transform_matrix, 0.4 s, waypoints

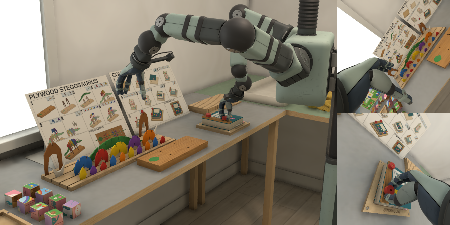R 404 -283 72, 2 2 -100, 77 -64 0, 19, tips 12 23 104, 20 54 105, 5 54 105, -8 36 47. L 530 372 325, 0 1 -100, -91 41 1, 81, tips 13 10 103, 18 -89 104, 3 -89 105, -11 -90 102. Base. Camera -111 1612 694, 37 -88 -30, -92 -39 0
right matrix: 0.636 0.771 0.020 0.404 0.771 -0.637 0.023 -0.283 0.031 0.001 -1.000 0.072; gripper: 0.019; thumb: 0.012 0.023 0.104; index: 0.020 0.054 0.105; middle: 0.005 0.054 0.105; ring: -0.008 0.036 0.047
left matrix: -0.408 -0.913 -0.004 0.530 -0.913 0.408 0.005 0.372 -0.003 0.006 -1.000 0.325; gripper: 0.081; thumb: 0.013 0.010 0.103; index: 0.018 -0.089 0.104; middle: 0.003 -0.089 0.105; ring: -0.011 -0.090 0.102
base: 0.000 0.000 0.000

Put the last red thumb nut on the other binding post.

right matrix: 0.993 0.112 0.022 0.405 0.113 -0.994 -0.008 -0.284 0.021 0.010 -1.000 0.069; gripper: 0.004; thumb: 0.014 0.038 0.100; index: 0.019 0.047 0.103; middle: 0.005 0.048 0.103; ring: -0.008 0.036 0.046
left matrix: -0.408 -0.913 -0.005 0.530 -0.913 0.408 0.006 0.373 -0.004 0.007 -1.000 0.325
